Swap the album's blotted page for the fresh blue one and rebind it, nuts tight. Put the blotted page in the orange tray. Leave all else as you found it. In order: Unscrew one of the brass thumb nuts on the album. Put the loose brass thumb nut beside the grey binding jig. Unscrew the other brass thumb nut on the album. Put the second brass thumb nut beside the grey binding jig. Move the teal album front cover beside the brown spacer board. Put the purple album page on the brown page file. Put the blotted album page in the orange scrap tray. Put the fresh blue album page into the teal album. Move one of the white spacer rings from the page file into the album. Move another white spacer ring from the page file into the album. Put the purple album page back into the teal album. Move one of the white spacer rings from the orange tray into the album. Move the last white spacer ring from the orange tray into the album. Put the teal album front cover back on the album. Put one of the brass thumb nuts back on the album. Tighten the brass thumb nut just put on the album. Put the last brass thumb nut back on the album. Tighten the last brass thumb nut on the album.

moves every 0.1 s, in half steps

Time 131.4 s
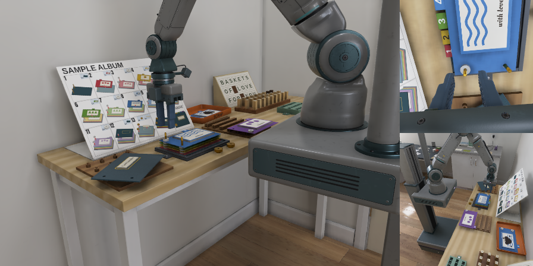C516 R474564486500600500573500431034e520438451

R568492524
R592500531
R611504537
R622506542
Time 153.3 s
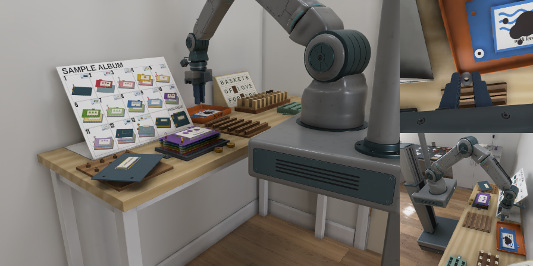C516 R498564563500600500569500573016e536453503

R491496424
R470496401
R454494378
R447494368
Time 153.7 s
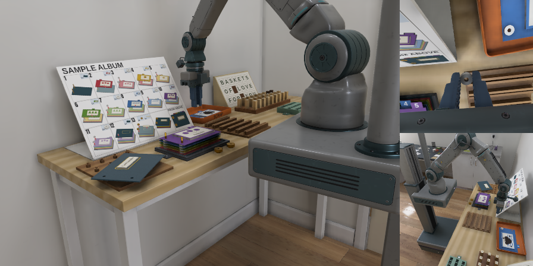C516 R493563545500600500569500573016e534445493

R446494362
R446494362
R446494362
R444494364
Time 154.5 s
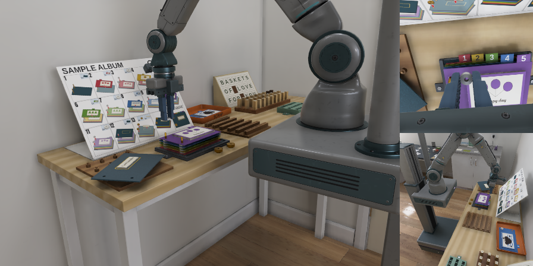C516 R472562493500600500569500573016e525438466

R484524460
R493526483
R498518497
hold
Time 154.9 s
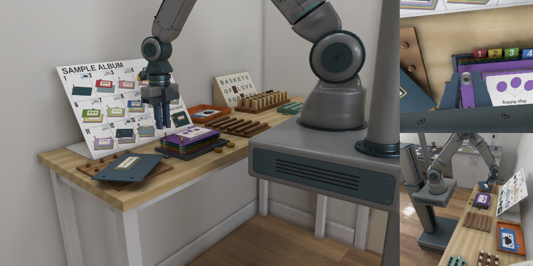C516 R470566487500600500569500572016e522440465

hold
hold
hold
R502500499
R504502495
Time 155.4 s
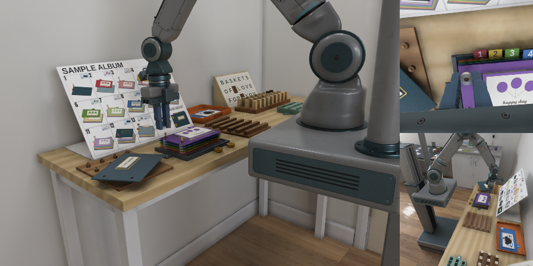C516 R470566487500600500569500572016e522440465

R506502491
R508502490
R510502490
R507504493
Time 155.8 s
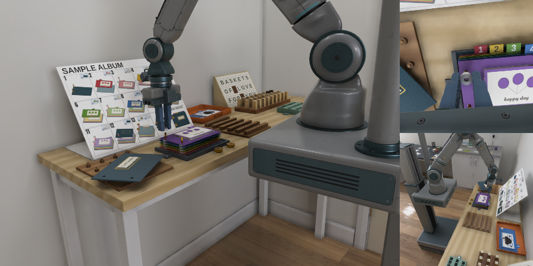C516 R472567485500600500569500572016e522439464

R502508496
R501512497
R500512500
R500512500
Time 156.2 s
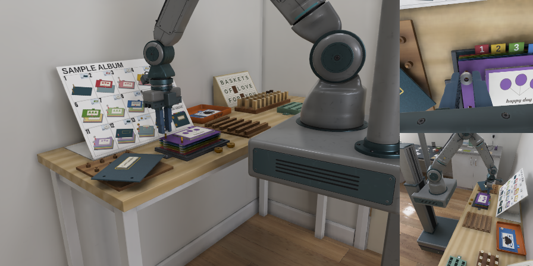C516 R472569485500600500569500572016e521440464

R500512500
R500512500
R500512500
R500512500
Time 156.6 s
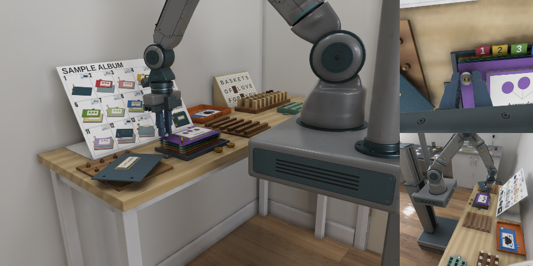C516 R472572485500600500569500572016e520441464

R500512500
R500500500
hold
hold
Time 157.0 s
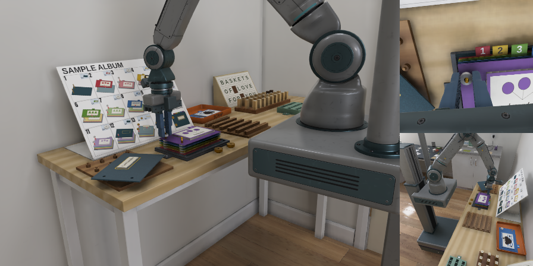C516 R472572485500600500569500572016e520441464

hold
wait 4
R503502501
hold
R503504501
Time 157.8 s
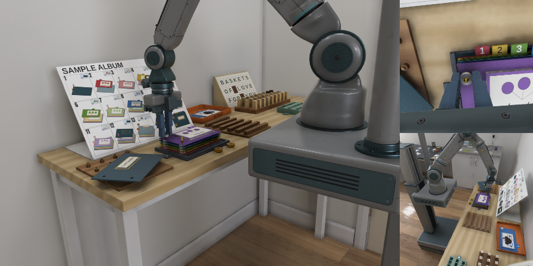C516 R472572485500600500569500572016e520441465

hold
R500504500
R500506500
R500508500
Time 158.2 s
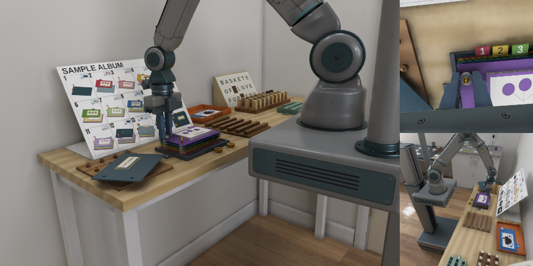C516 R472573485500600500569500572016e519442465

hold
R500502500
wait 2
R500500500500500500518
hold
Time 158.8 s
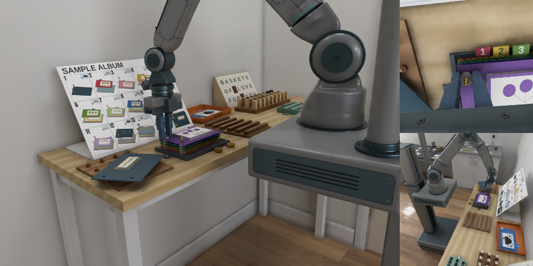C516 R472573485500600500569500572025e519442465

hold
hold
R500496500
R500484500
R501468502
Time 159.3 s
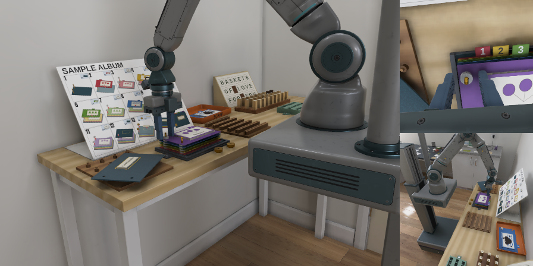C516 R472572485500600500569500572034e519442465

R503454505
R505452511
R514466527
R523482550
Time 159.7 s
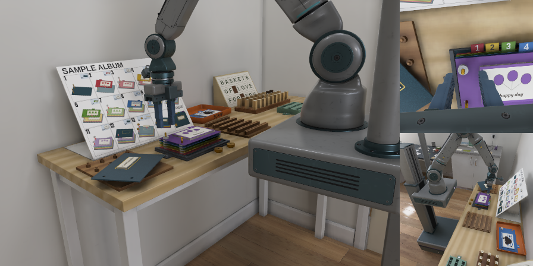C516 R473564487500600500569500573034e525437464

R537492581
R547496606
R557498624
R560500631
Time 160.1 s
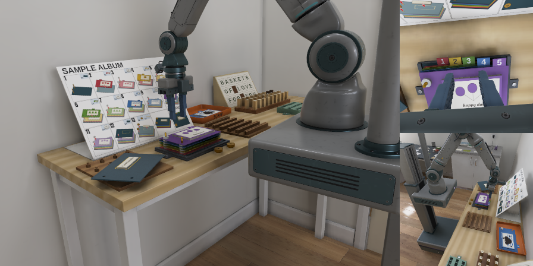C516 R482563506500600500569500573034e530437474

R561500633
R561498630
R561498630
R561498630
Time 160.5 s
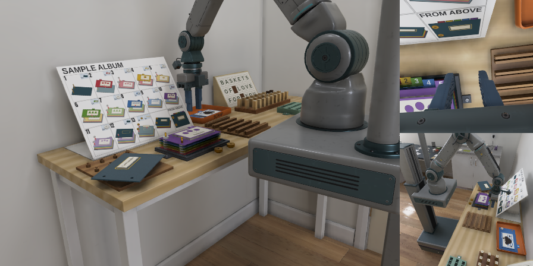C516 R494562533500600499569501573034e536441487

R558500625
R552502613
R538510590
R522516570
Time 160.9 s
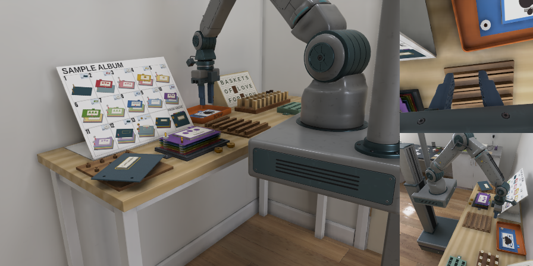C516 R505563556500600499569501573034e540447499

R495524567
R475530569
R466540563
R468542549
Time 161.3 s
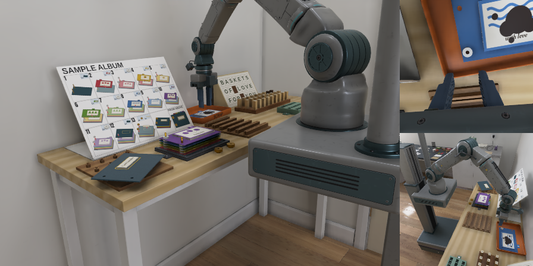C516 R502569569500600499569500573034e537458508

R481538528
R491532511
R498518501
R500506500
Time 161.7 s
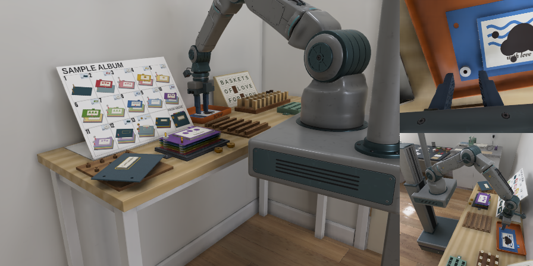C516 R499576573500600499569500573034e535464512

hold
hold
R500502500
R499514498
R498526497501500502500
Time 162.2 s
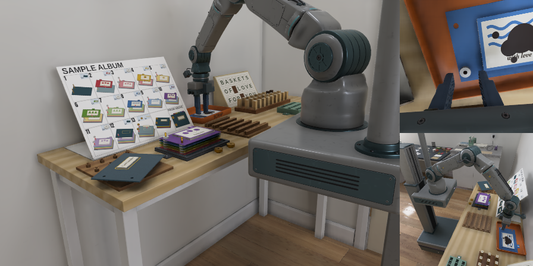C516 R499577573500600500569500573034e535465512

R498532497
R499528498
hold
R500506500500500500466
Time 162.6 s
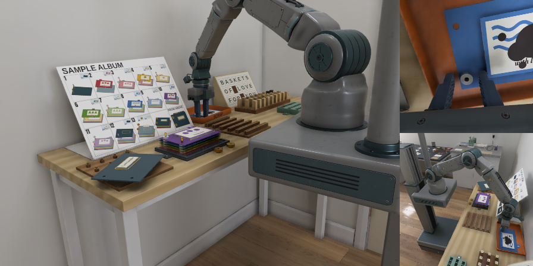C516 R499582572499600500569500573034e534467513

hold
hold
hold
R500496500
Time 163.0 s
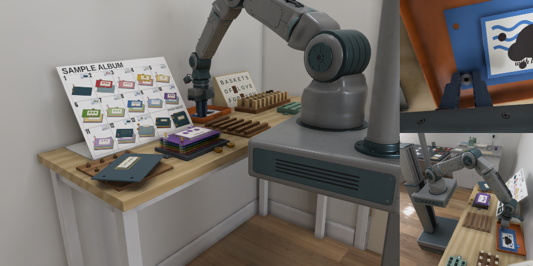C516 R499582572499600500569500573017e534467513

R500484500
R502468499
R500446493500494500500
R498432480500488500500
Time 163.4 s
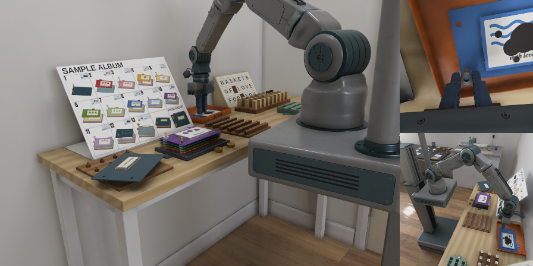C516 R499574571499600500567500574017e535464512

R493428451500474500500
R488436423500460500500
R485456394501448497500
R481474374499440498500
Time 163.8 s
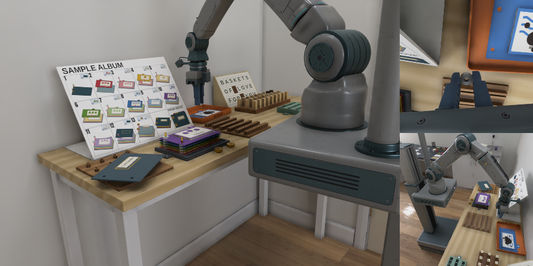C516 R496563555500600501543500590017e538450502

R477488362499438498500
R478494360500438500500
R478498357500440500500
R478498357500440500500
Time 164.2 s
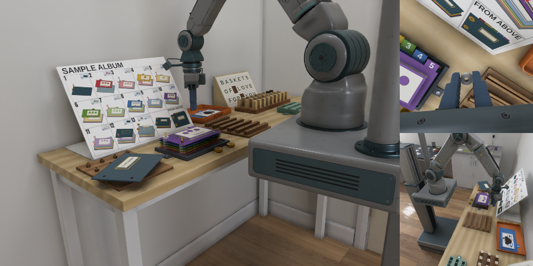C516 R492562526499600501501499600017e540440489

R478496360499440498500
R477496358499440498500
R478498357500440500500
R479498358500442500500
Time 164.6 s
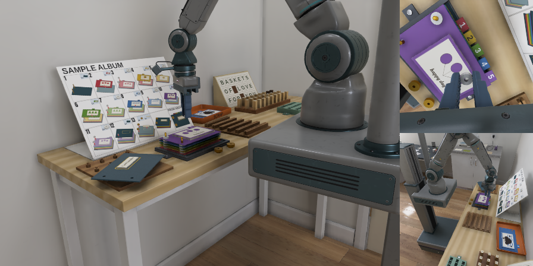C516 R487561497499600501459499591017e539434478

R478498364500444500500
R480502373499446498500
R485510398499456498500
R489518428500470500500
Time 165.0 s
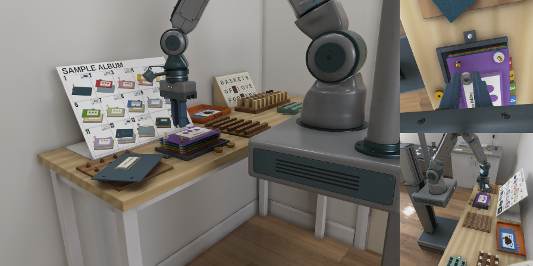C516 R484562474500600501431500572017e536432469

R493526461498484501500
R497526482498492501500
R499518496
hold
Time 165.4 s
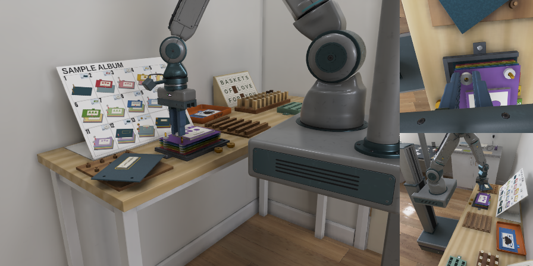C516 R483567470500600500427500568017e532434469

hold
hold
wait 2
R503500505
R507502507
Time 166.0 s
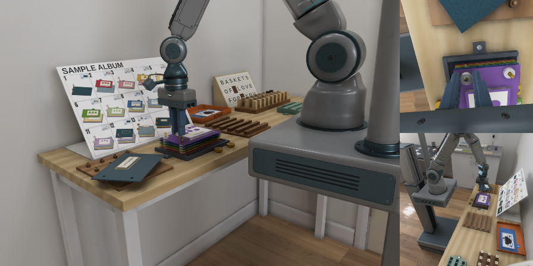C516 R483567471499600500427500569017e532434469

R508502509
R508502509
R507504507
R505508504
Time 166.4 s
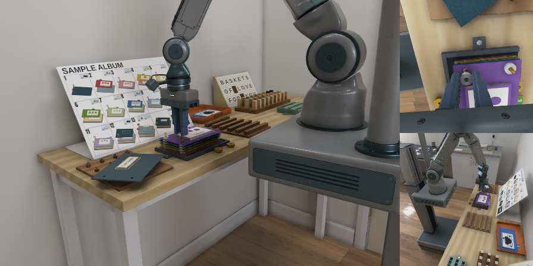C516 R485567472499600500427500569017e533434470

R501512502
R500514500
R500512500
R500500500
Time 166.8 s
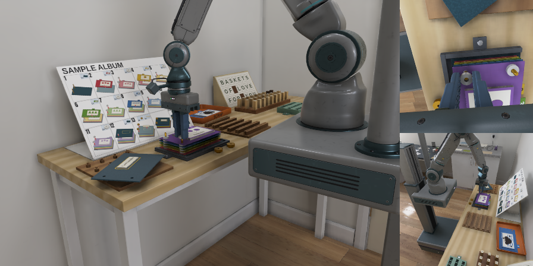C516 R485570472500600500427500569017e531435470

hold
hold
hold
hold
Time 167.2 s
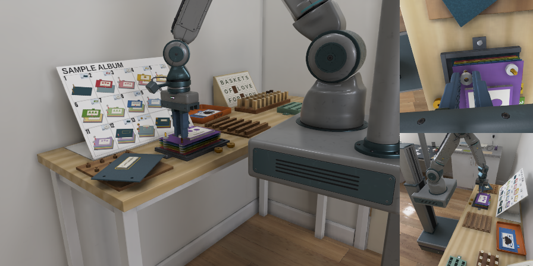C516 R485569472499600500427500569017e532435470

hold
R500498500
R502498499
R502496499
R502502499
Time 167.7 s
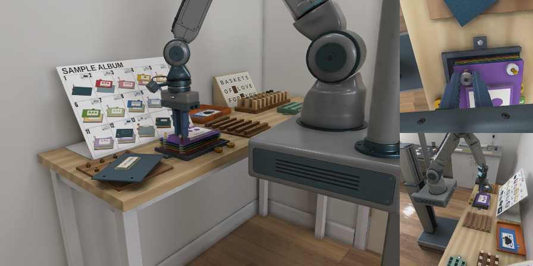C516 R485568472499600500427500569017e532435470

R500508500
R500512500
R500512500
R500512500
